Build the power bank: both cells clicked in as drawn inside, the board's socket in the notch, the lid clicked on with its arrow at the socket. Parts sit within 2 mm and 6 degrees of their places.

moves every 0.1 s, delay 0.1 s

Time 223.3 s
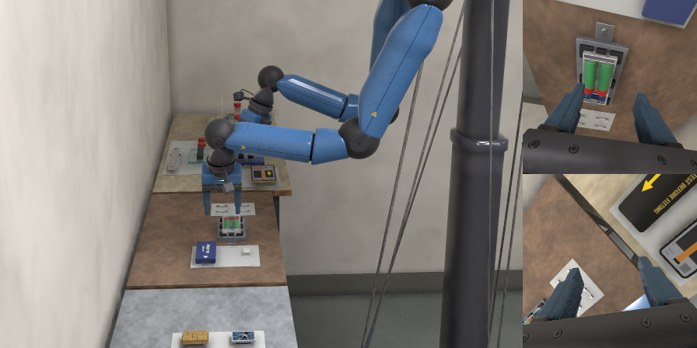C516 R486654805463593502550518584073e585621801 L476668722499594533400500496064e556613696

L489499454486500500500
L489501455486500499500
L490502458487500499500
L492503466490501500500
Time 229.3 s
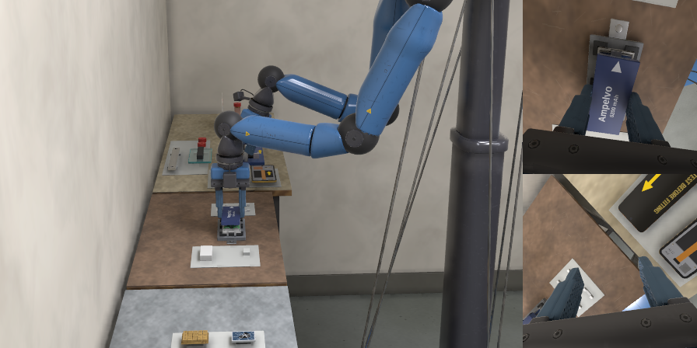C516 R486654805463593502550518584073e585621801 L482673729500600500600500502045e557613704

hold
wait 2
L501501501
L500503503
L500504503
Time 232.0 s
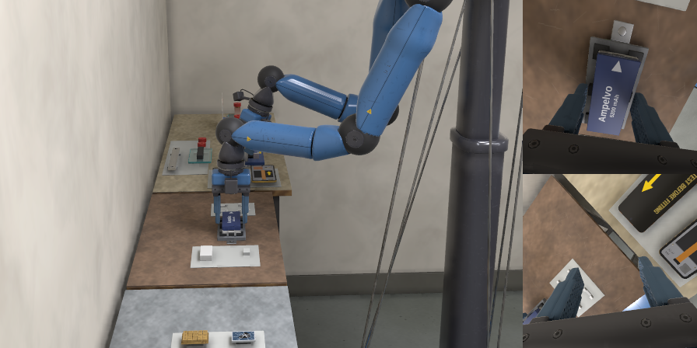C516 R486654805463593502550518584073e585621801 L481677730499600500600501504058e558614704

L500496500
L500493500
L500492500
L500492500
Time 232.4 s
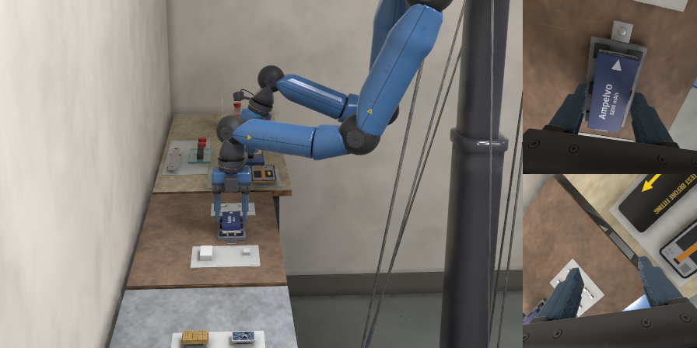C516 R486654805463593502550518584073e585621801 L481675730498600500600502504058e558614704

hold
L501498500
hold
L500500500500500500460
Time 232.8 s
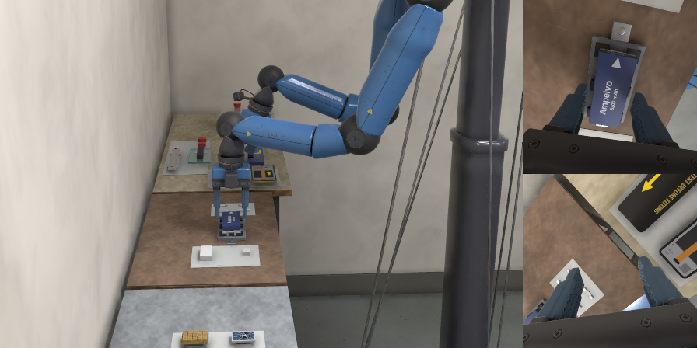C516 R486654805463593502550518584073e585621801 L481673730498600500600502504058e558614704

L500500500500500500460
L500500500500500500460
hold
L500500500500500500460
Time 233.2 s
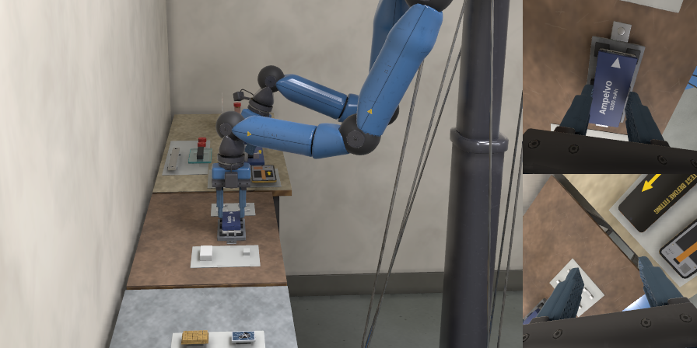C516 R486654805463593502550518584073e585621801 L481673730498600500600502504037e558614704

L500500500500500500470
hold
hold
hold
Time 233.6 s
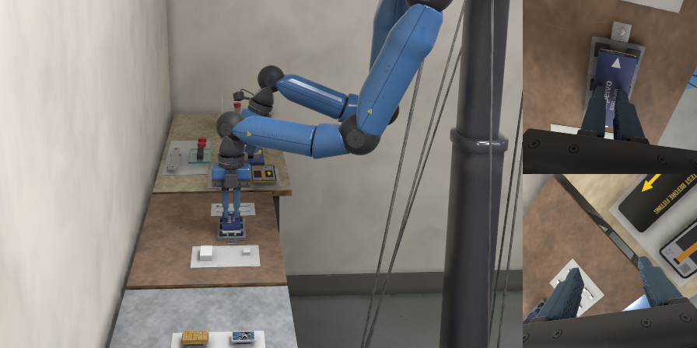C516 R486654805463593502550518584073e585621801 L481673730498600500600502504008e558614704

hold
L497500500
L492499500500500499500
L487499500
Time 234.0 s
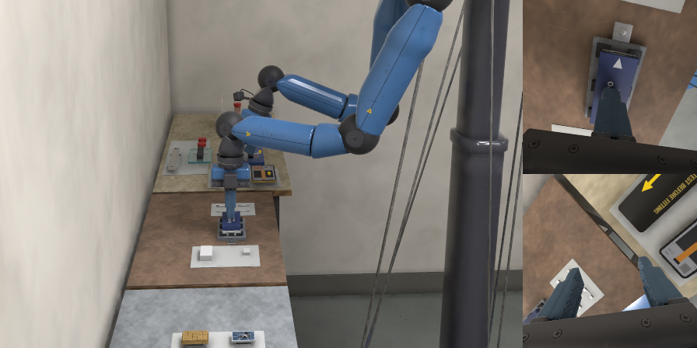C516 R486654805463593502550518584073e585621801 L480673730498600500600502504000e558613704

L486500499500500499500
L490502499500500499500
L495505500
L500508500
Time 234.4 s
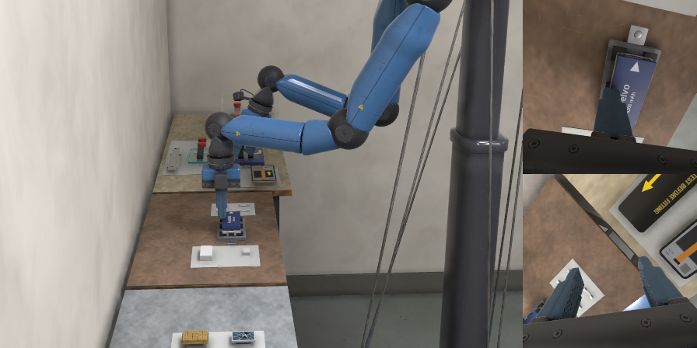C516 R486654805463593502550518584073e585621801 L475674730500600500600500504000e552611706

L503510499
L504513500
L506518501
L506521503
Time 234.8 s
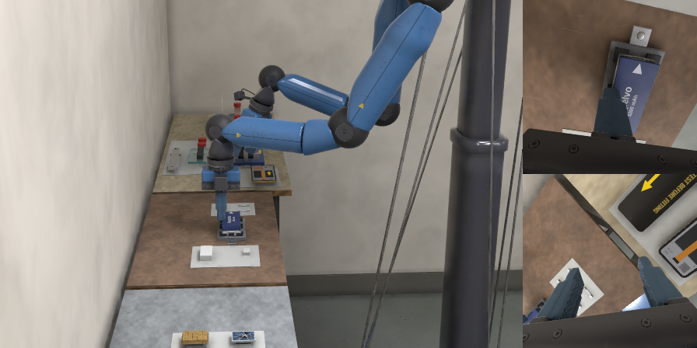C516 R487654805462593502550519584073e585621801 L475675730499600500600501504000e551610706

L506521505
L506521505
L506521505
hold
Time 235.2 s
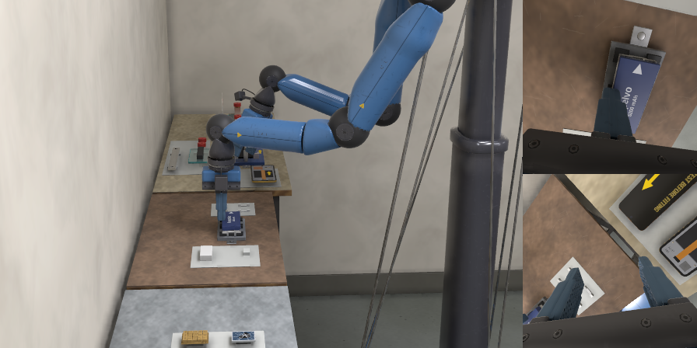C516 R487653805462593502550518584073e585621800 L475675730498600499600502504000e551610706

hold
hold
hold
hold
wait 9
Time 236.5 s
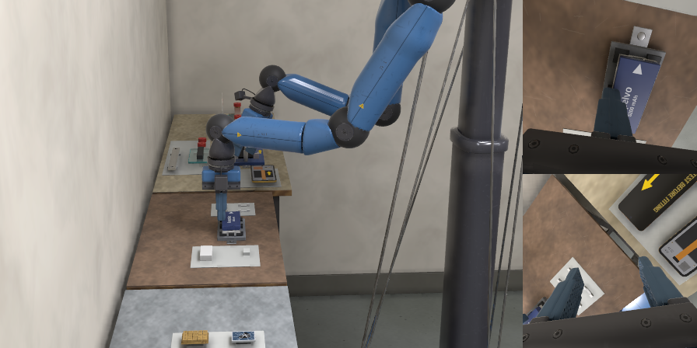C516 R487653805462593502550518584073e585621801 L475675730498600499600502503000e551610706

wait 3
L505515502501500499500
L503510499500500500500
L502502499
L502495500
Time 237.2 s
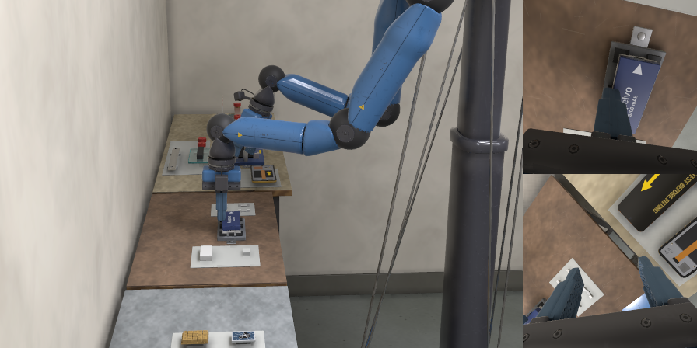C516 R486654806462593502551518584073e585621801 L475675730497600498600503503000e552611706

L506493501
L512495500501500499500
L515499500
L514501500501500499500
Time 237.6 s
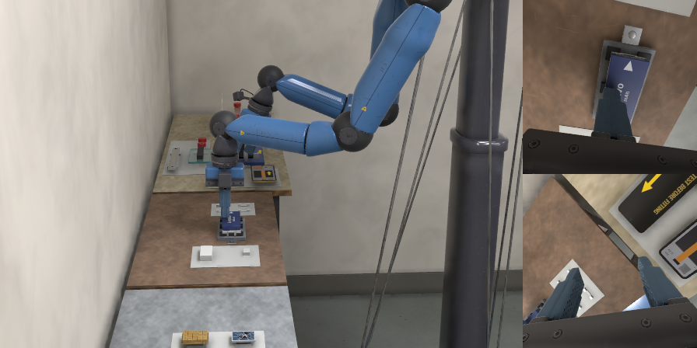C516 R486654806463593502550518584073e585621801 L478673730499600499600501503000e554612705

L508504500
L503508500500500499500
L501511500
L502513500
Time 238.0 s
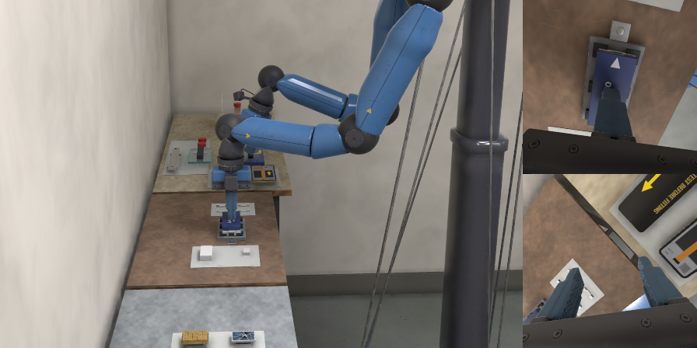C516 R486654805463593502550518584073e585621801 L482675730500600500600500504000e557613704

L504519500
L505524500
L505525501
L505525502
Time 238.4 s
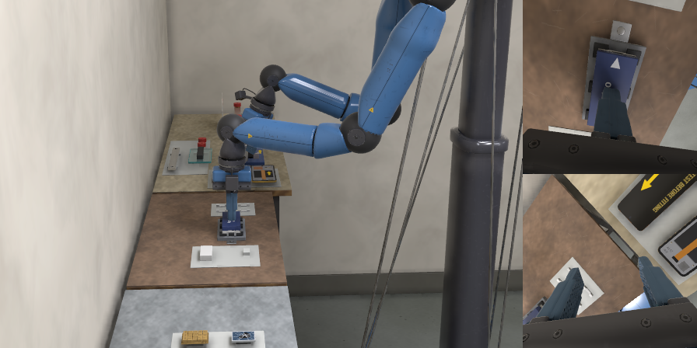C516 R487653805462592502550519584073e585620801 L482675730498600500600502504000e557613704

hold
hold
hold
hold
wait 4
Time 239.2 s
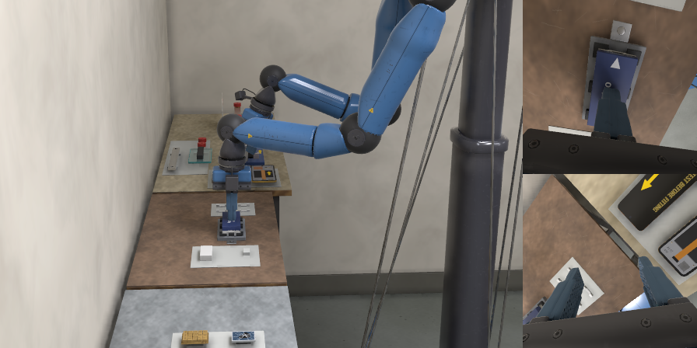C516 R487653805462593502550519584073e585621801 L482675730498600500600502504000e557613705

hold
hold
hold
hold
hold
hold
R496502501
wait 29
L504519500500500499500
L503512499500500500500
L502503499
L502495500
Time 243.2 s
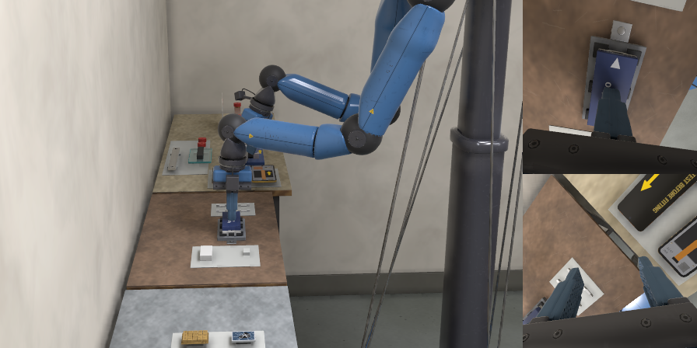C516 R487654806462593502550518584073e585621801 L482675730497600499600503504000e559614704

L506494501500500499500
L511495501500500499500
L514498501501500499500
L512500501501500498500
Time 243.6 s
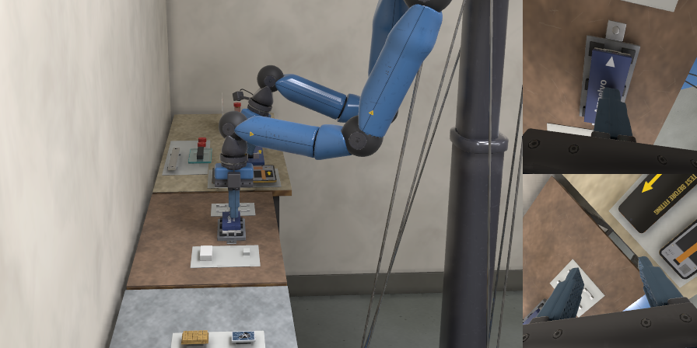C516 R486654806463593502550518584073e585621801 L484673730499600499600501504000e560615704

L507505500
L502508500
L501511500
L502512500
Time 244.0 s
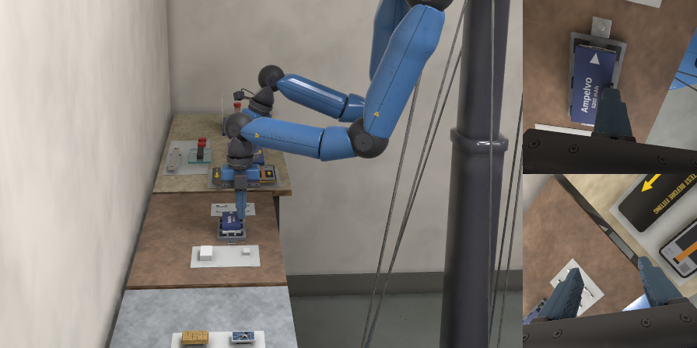C516 R486654805463593502550518584073e585621801 L488675730500600500600500504000e563615703

L504516501
L504520502
L504521504
L504521506
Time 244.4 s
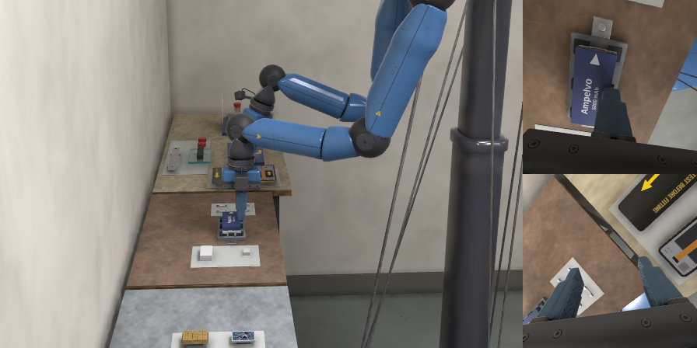C516 R487653805462593502550519584073e585620801 L488675730498600500600502504000e563615703

hold
hold
hold
hold
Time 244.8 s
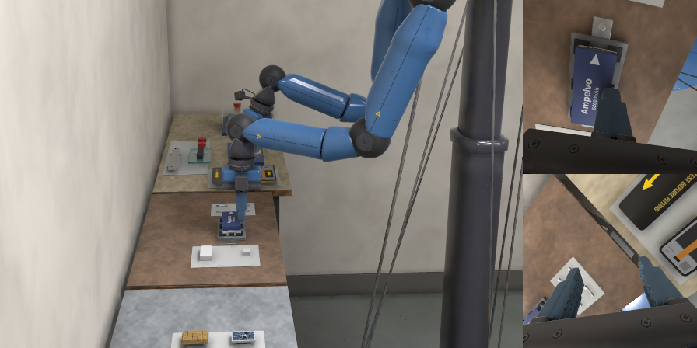C516 R487653805462593502550518584073e585621800 L488675730498600499600502504000e563615703

hold
hold
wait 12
L504516503501500499500
L503510499500500500500
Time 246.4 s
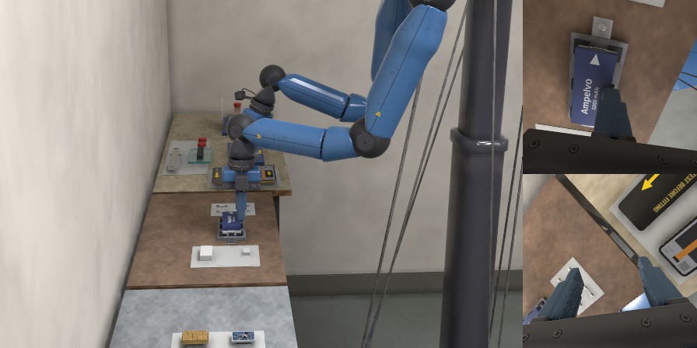C516 R487653805462593502550518584073e585621801 L488675730498600499600502504000e563615704

L502502499
L500495500
L494493501
L489496500501500498500
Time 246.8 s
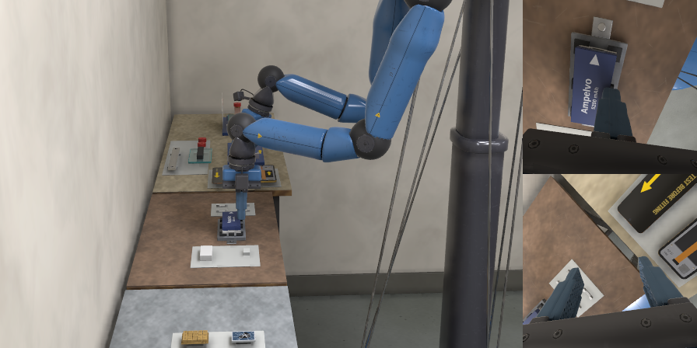C516 R486654806463593502551518584073e585621801 L487674731498600499600502504000e564616703

L487499499
L487500499501500499500
L491504500
L497508501
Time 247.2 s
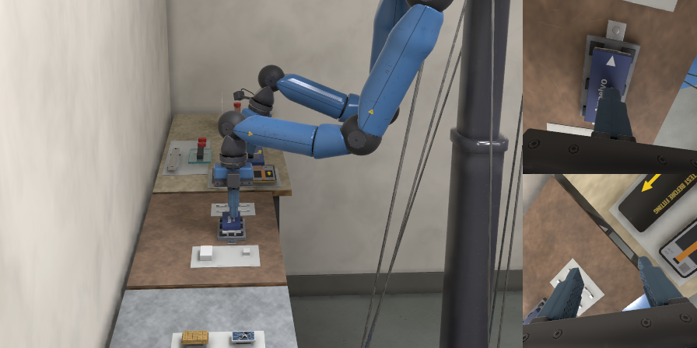C516 R486653805462593502550518584073e585621801 L482673730500600500600500504000e558614704

L501511500500500500500
L504513499
L505519499
L506524500
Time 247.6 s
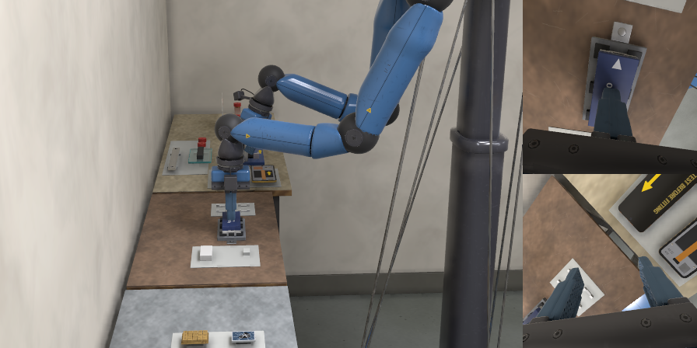C516 R486653805462593502550519584073e585621801 L481675730499600500600501504000e557613704

L507525501
hold
L507525501
hold
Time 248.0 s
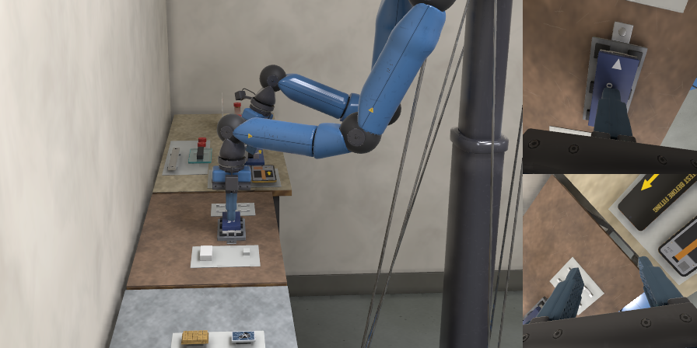C516 R487653805462593502550519584073e585621801 L481675730497600500600503504000e557613705

hold
hold
hold
hold
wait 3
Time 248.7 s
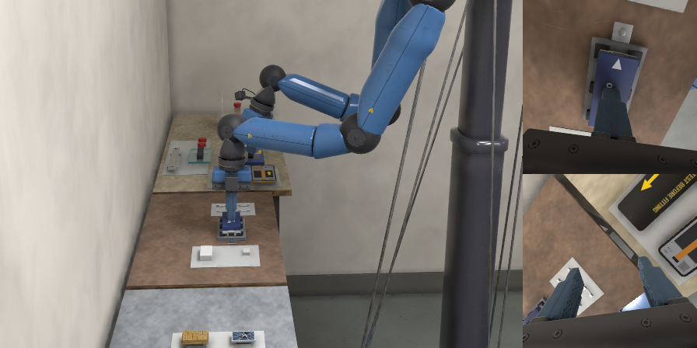C516 R487653805462593502550519584073e585621801 L481675730497600499600503504000e557613705

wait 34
L505518500500500498500
L503512499500500500500
L502503499
L502495500
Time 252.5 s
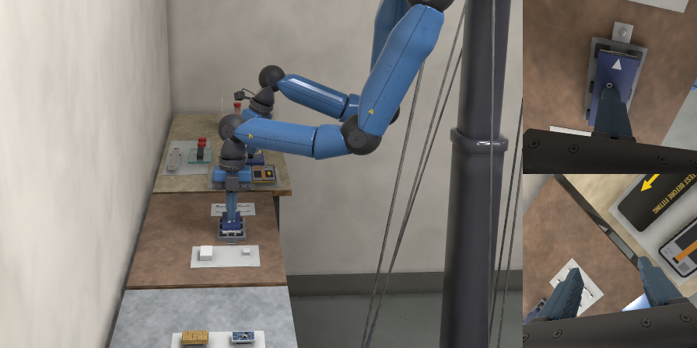C516 R486654806462593502550518584073e585621801 L481675730496600499600504504000e558614704

L506493500500500498500
L511495501
L515499501501500499500
L514501500501500498500
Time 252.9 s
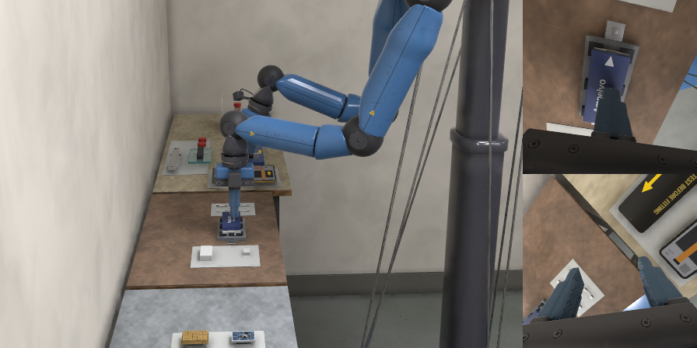C516 R486654806463593502550518584073e585621801 L484673730498600499600502504000e560614704

L508504500
L502508500
L501511500
L502512500
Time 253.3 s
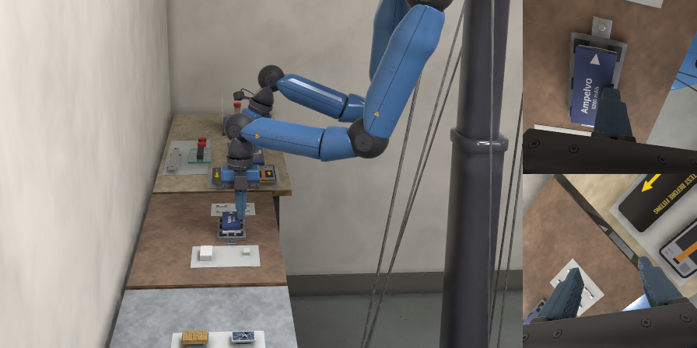C516 R486654805463593502550518584073e585621801 L488675730500600500600500504000e563615703

L504516501
L504520502
L505521504
L504521506
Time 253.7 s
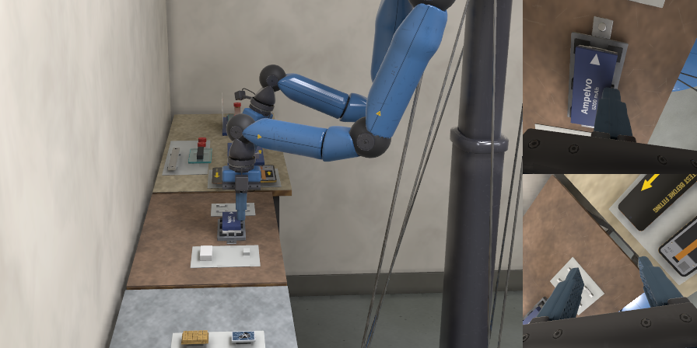C516 R487653805462593502550519584073e585620801 L488675730498600500600502504000e563615703

hold
hold
hold
hold
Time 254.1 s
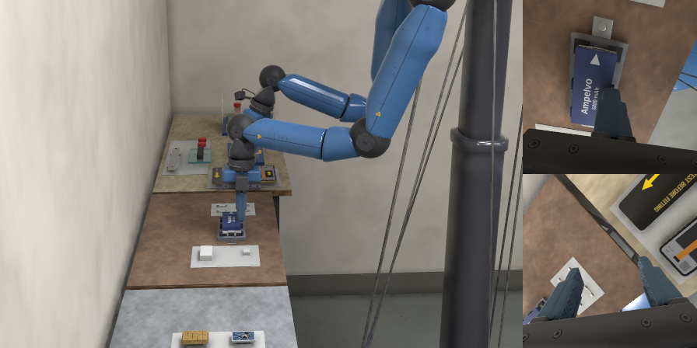C516 R487653805462593502550518584073e585621800 L488675730498600499600503504000e563615703

hold
hold
hold
hold
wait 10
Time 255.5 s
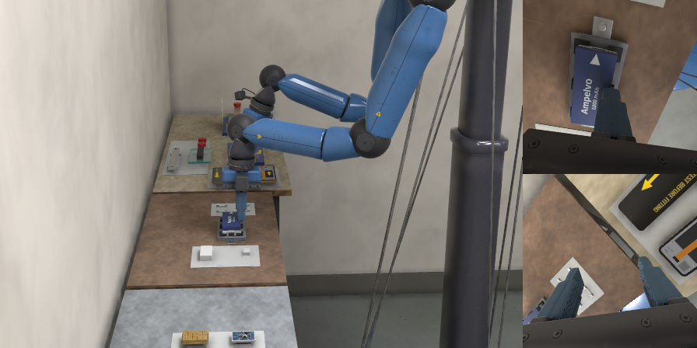C516 R487653805462593502550518584073e585621801 L488675730498600499600502504000e563615704

L504515502501500499500
L503509499500500500500
L502501499
L500494500
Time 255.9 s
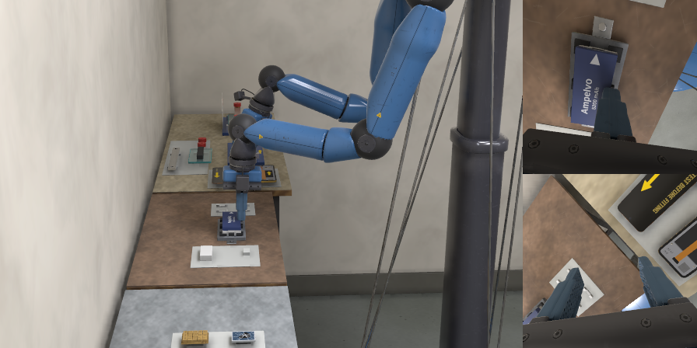C516 R486654806463593502551518584073e585621801 L488675730496600499600504504000e564616703

L494493501
L488495500501500498500
L487499499
L487501499501500498500
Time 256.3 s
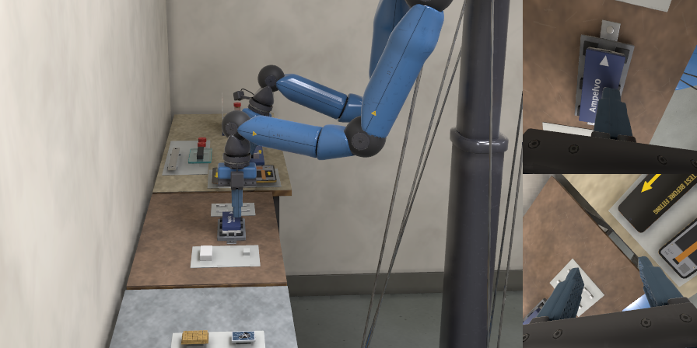C516 R486653806462593502550518584073e585621801 L484673730499600499600501504000e561615704

L491504500
L497507501
L502511500
L504513499
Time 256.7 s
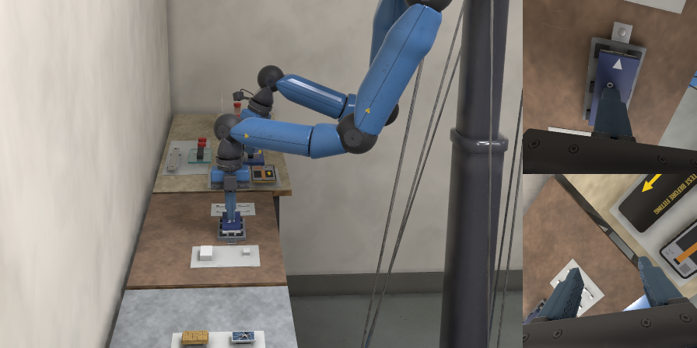C516 R486654806463593502550518584073e585621801 L481675730500600500600500504000e557613705

L505518499
L507523499
L507524500
L507525501
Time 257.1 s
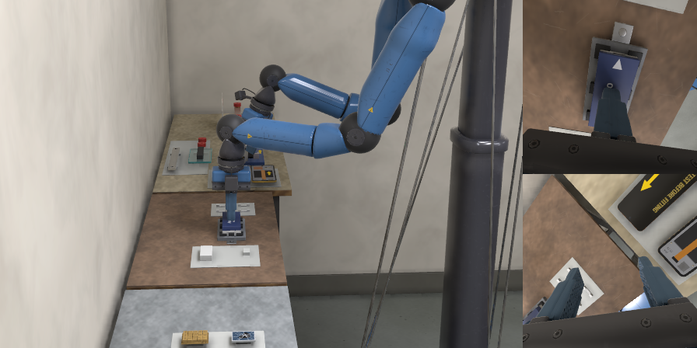C516 R487653805462593502550519584073e585620801 L481675730497600500600503504000e557613704

hold
hold
hold
hold
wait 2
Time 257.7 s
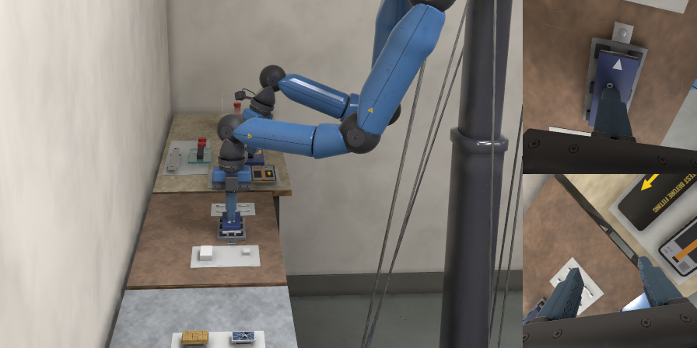C516 R487653805462593502550519584073e585621801 L481675730497600500600503504000e557613705

hold
hold
hold
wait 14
L505518500500500498500
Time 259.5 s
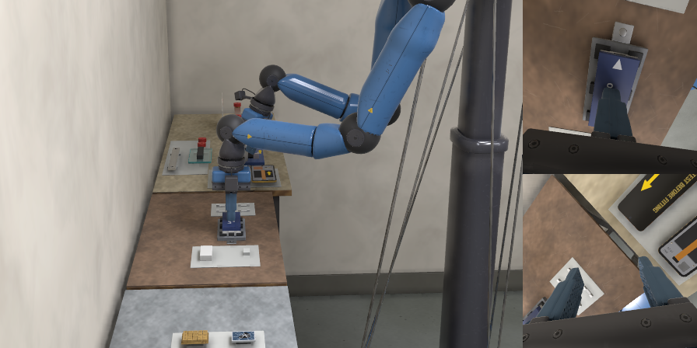C516 R487653805462593502550519584073e585621801 L481676730498600500600502504000e557613705

L503512499500500500500
L502506499
L501501500
L500498500
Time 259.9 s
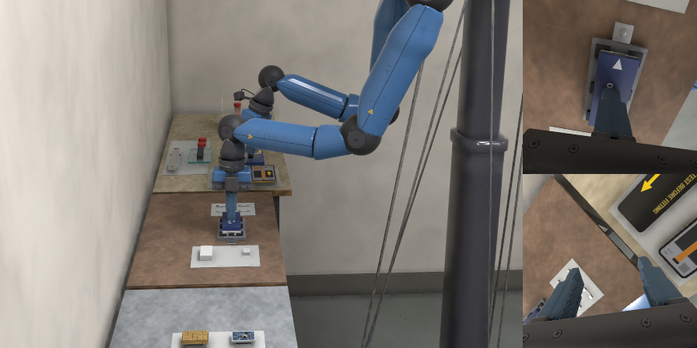C516 R486654806463593502550518584073e585621801 L481675730497600500600503504000e558614704

L501494500
L502487499500500502500
L505482497501500504540
L508479493502500507540
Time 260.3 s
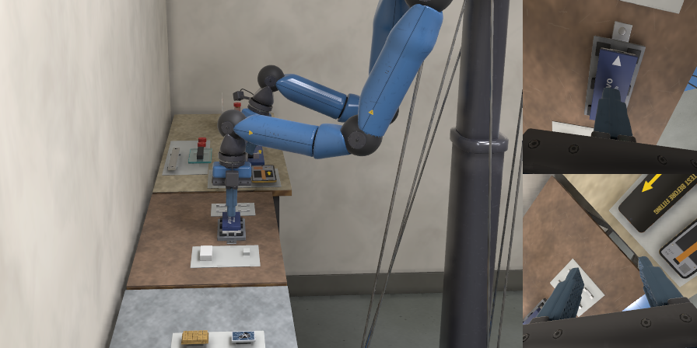C516 R486654806463593502550518584073e585621801 L482671730496600500600504504000e559614704

L511477489503500510540
L515477485504500513540
L518477483504500515539
L517480485504500514500
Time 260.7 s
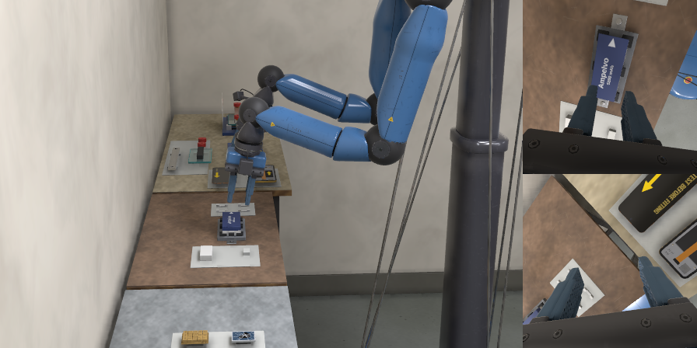C516 R486654805463593502550518584073e585621801 L487661725479598505598521505041e572618699

L514484488504500512500
L509490491502500509500
L505494494501500506500
L502497498
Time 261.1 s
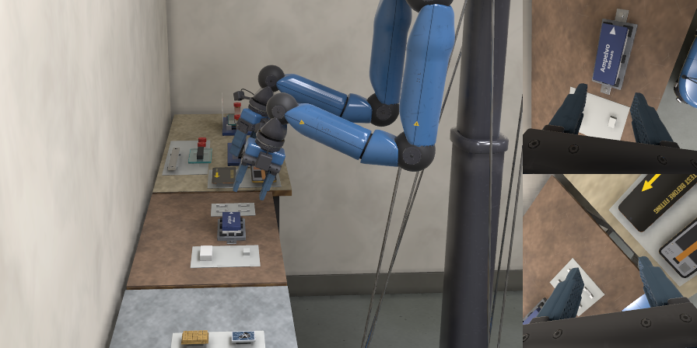C516 R486654805462593502550518584073e585621801 L493655720463592510593536506058e588621694

hold
hold
hold
hold
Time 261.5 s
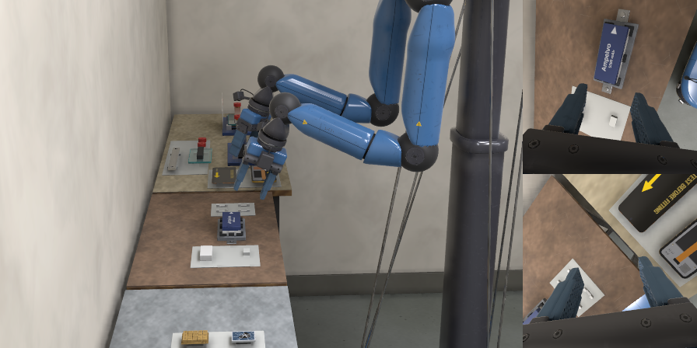C516 R486654805463593502550518584073e585621801 L493654719462592510593537506058e590621693

hold
hold
hold
hold
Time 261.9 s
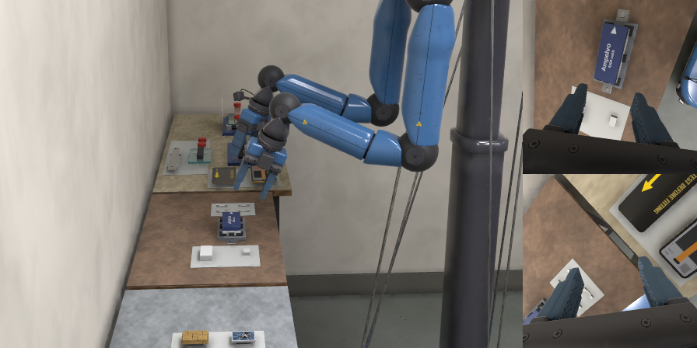C516 R486654805463593502550518584073e585621801 L493654719462592510593537506058e590621693

hold
hold
hold
hold
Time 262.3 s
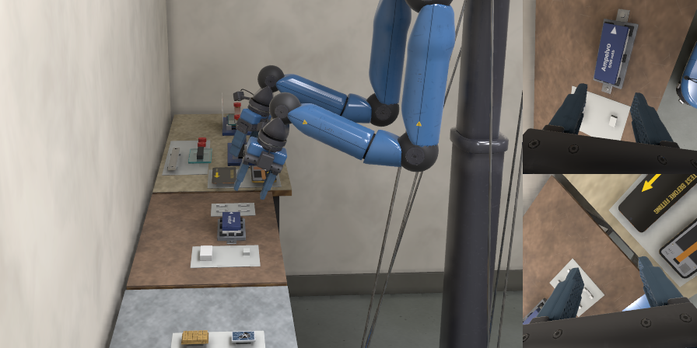C516 R486654805463593502550518584073e585621801 L493654719462592510593537506058e590621693

done
